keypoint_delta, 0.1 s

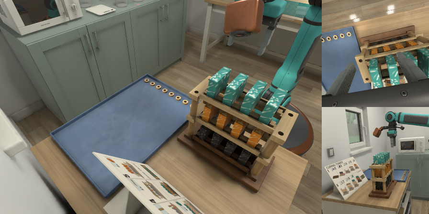R 241 262 518, 0 100 0, 76 0 -66, 80. Camera 1436, -1 70 71, 100 1 0

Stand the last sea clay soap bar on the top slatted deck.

done
